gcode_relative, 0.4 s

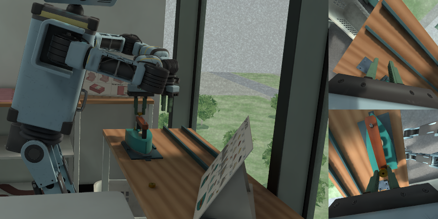R 327 22 959, 0 0 -100, -99 -12 0, 23. L 471 209 933, 0 0 -100, 60 -80 0, 28. Base. Camera 160 -1873 1394, 14 97 -21, 99 -13 6

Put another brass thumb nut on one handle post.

T1 G91 G1 X0.0 Y0.1 Z-5.9 A0.0 B0.0 C0.0 S14.2
